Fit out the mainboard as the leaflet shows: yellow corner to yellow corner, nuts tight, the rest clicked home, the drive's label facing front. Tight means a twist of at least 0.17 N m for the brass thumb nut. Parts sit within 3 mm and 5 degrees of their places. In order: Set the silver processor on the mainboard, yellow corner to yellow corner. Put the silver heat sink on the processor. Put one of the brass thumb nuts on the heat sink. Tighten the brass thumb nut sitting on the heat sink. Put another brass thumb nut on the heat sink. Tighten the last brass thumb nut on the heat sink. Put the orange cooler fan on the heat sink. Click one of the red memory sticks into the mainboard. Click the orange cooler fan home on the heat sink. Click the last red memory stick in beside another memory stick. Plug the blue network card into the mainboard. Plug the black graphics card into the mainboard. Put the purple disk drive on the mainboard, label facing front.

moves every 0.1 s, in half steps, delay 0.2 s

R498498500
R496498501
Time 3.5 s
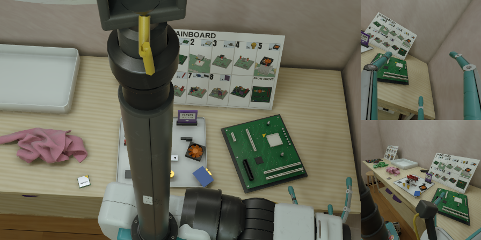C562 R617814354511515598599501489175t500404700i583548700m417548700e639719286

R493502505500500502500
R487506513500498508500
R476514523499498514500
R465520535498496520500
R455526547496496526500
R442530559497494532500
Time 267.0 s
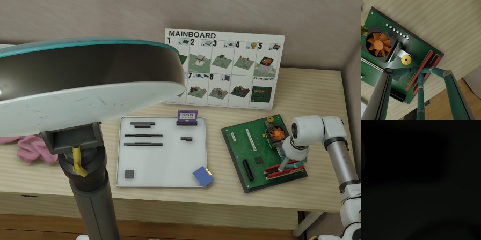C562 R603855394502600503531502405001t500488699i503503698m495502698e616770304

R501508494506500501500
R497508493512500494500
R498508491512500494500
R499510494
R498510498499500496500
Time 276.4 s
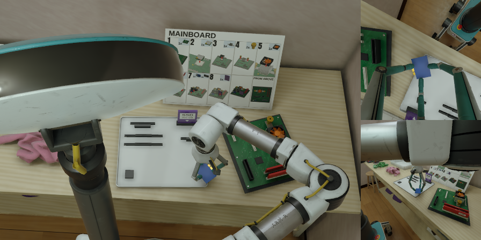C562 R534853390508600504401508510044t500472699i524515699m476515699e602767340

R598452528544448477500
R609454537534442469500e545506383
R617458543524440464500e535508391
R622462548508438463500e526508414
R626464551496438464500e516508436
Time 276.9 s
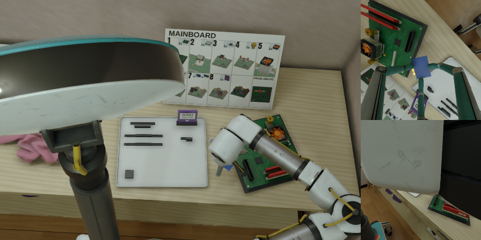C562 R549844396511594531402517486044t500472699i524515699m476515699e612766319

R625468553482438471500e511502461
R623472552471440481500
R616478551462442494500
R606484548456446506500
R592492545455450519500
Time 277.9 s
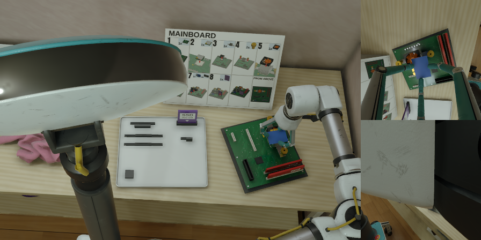C562 R594836414497600509447506415044t500472699i524515699m476515699e612766320

R506510501
hold
hold
hold
hold
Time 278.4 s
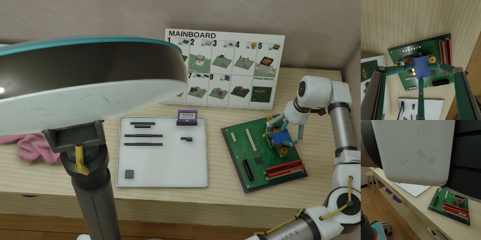C562 R598840416489599500454495411044t500472699i524515699m476515699e609767326

R498498500500500500500
R497502503498500502500
R499504506495500503500
R499506506493500505500
R499506504
R498506502
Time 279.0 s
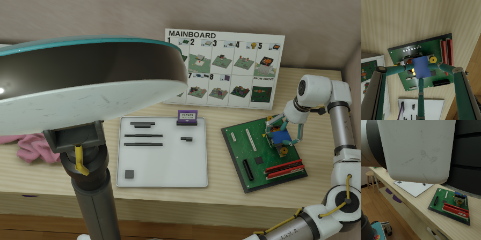C562 R598841417488599499454493411044t500472699i524515699m476515699e609768327

R496504499498498502500
R498504500
R498504498
hold
R497500497
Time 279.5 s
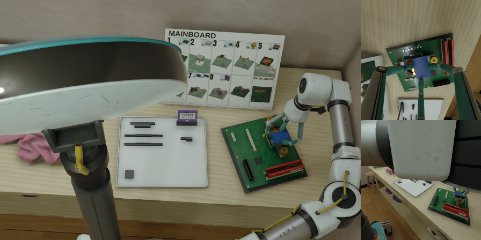C562 R598842417487599496455490411044t500472699i524515699m476515699e608768330

R497500497
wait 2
Rt500506499i492495498m507495498
Rt500499500i499499499m501499499
Rt500493500i506503500m494503500
Rt500491501i508504501m492504501
Rt500490501i510505501m491505501
Rt500496501i505503501
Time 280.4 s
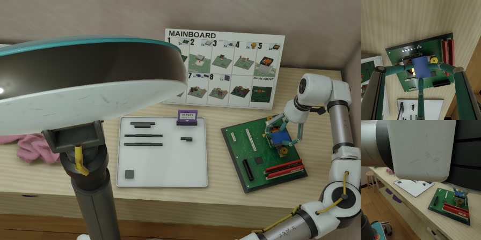C562 R598843417487599496455490411045t500470699i524515698m475515698e608769330

Rt500499500i501501500m499501500
hold
R498494498
R498488498
R499482496504498501500
R499476494508496500500
R503474486516488502500t500505500i496497500m504497500
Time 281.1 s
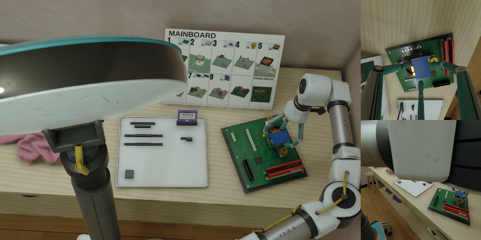C562 R598843417487599496455490411063t500462700i533519700m467519700e608769330

R507476479526480504500
R513482468538470504500t500505500i496497500m504497500
R519490461550462505500t500505500i495497500m505497500
R520498455561456503500t500502500i498499500m502499500
R521504451567454501500t500506498i492496498m508496498
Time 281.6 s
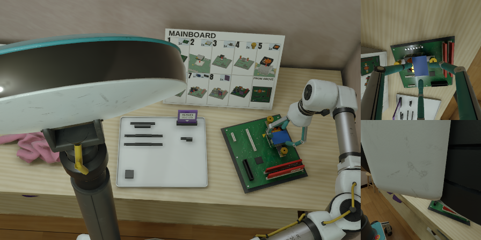C562 R599839415485599507464501407054t500467700i529517700m471517700e612769320

R519510453572456498500t500502500i498499500m502499500
R516516454575462496500t500504499i495497499m505497499
R513522460577468495500t500499501i502501501m498501501
R510528465579476495500
R506532473574482498500
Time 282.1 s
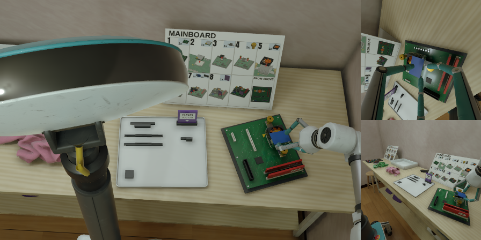C562 R602840410478589540490539408041t500472699i523513699m477513699e618776288

R506532481568490499500
R509532488557498501500
R510528492545502502500
R508524494533504501500e487542468
R503514497520502500500
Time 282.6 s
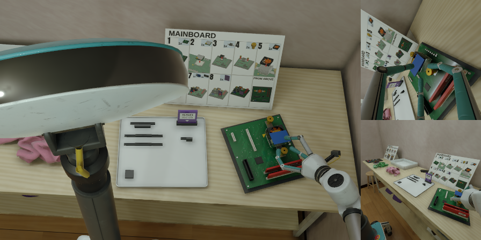C562 R603844407469557576504581441044t500472700i524514700m476514700e615779265

hold
hold
hold
hold
R493498503500502500500
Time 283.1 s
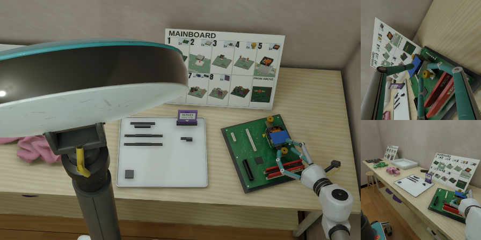C562 R604847407470546584502588453044t500472700i524514700m476514700e613785261

R490502510
R485502519e507492522
R486502528500502500500e509488531
R488500528
R489498522
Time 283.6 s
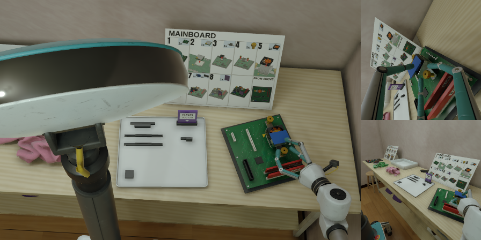C562 R603847408470545584502588453044t500472700i524514700m476514700e614784262

R493496513
R495496505
hold
Rt500503500i497499500m502499500
Rt500505500i496497500m504498500
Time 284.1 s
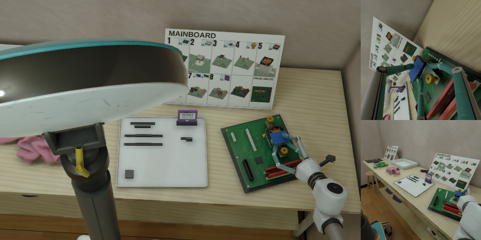C562 R602848412471545584501588453044t500472700i524514700m476514700e615783266

Rt500505500i496497500
Rt500505500i496497500m504498500
Rt500505500i495498500m504497500
Rt500505500i495498500m504497500
Rt500505500i496498500m504497500
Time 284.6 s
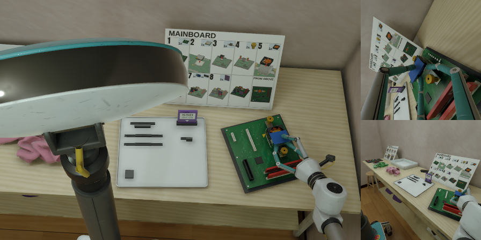C562 R602848413471545584501588453031t500479699i519511700m480512699e615783266

Rt500505500i496497500m504498500
Rt500501500i496497500m504498500
Rt500499500i496497500m504498500
Ri496498500m504498500
Ri495498500m504498500
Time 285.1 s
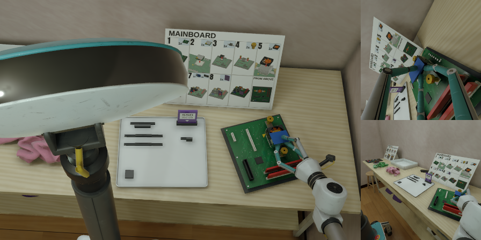C562 R602847413471545584501588453019t500483700i513507700m486508699e615783266

Ri495498500m504497500
Ri495497500m504497500
Ri495497500m504497500
Ri495497500m505497500
Rm505497500
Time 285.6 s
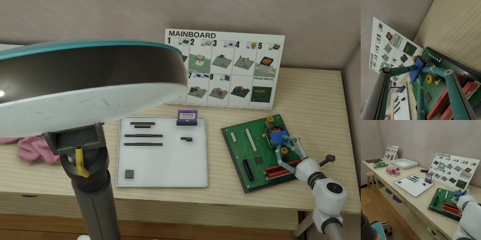C562 R602848413471545584501588453011t500481700i506504700m492504700e615783266

Rt500507498i493496497m507496497
Rt500515495i483490491m516491491
Rt500523492i474485485m525486486
Rt500523491i473484484m526485485
hold
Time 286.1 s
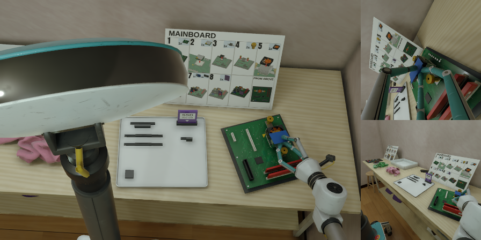C562 R602847413471545584501588453005t500483699i504502700m495502699e615783266

hold
hold
R498492498
R497488495496498499500
R491478496490496500500
R484470498482494500500
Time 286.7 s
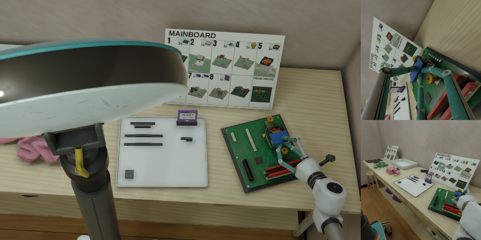C562 R602847413471545584501588453003t500484698i503502699m496502699e615783266

R475466503469492501500
R468470507457490501500
R462474512445490500500
R459476517436490500500
R458476521432488501500
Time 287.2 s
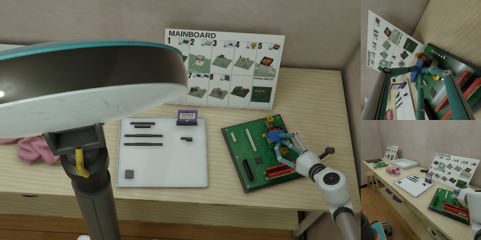C562 R598843413467556576503581442003t500485698i503502699m496502699e616780270

R456476523430488501500
R454474524430488501500
R450474523430490503500
R448474523431496505500
R446478521433506505500
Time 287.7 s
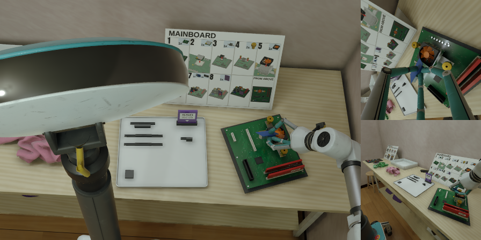C562 R589841415461582542509549413003t500485698i503502699m496502699e617778294

R447484519435524506500
R445490516439544507500
R448496513441564505500
R448500511442576501500
R448502511443584499500
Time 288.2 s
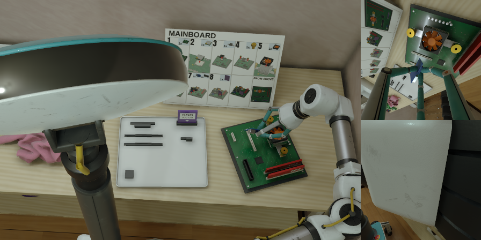C562 R579838417458590506499506400003t500485698i503502699m496502699e611774323

R446502510444588496500
R446504510444590494500
R448504511446588494500
R451510509448584492500
R455516508454576494500
